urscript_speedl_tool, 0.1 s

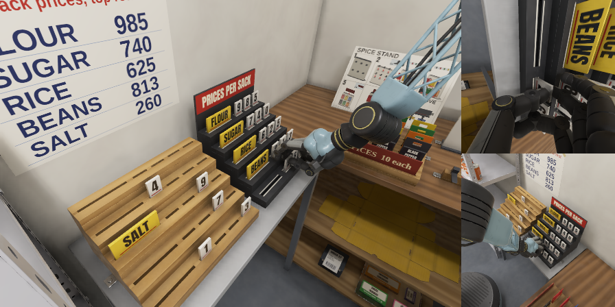R 204 503 608, -48 78 41, -62 -63 47, 0, tips 0 9 163, 30 51 178, 0 29 179, -30 -25 119. Camera 1364, 0 61 80, 100 -1 0

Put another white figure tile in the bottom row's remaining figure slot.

speedl(in_tool([-0.002, 0.002, 0.004, -0.01, 0.00, 0.04]), a=5)
rq_move(255)
set_thumb([0.000, 0.000, 0.000])
set_index([0.000, 0.000, 0.000])
set_middle([0.000, 0.000, 0.000])
set_ring([0.000, 0.000, 0.000])
